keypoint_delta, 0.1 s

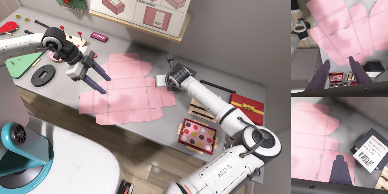R 135 703 483, -7 87 49, 99 1 13, 0. L -133 626 409, 52 85 -10, 19 0 98, 58. Base. Camera 1601, 6 87 49, 100 -7 0

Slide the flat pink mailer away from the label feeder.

R501538535497499502506499503 L500500500500500500500500500 B500500500
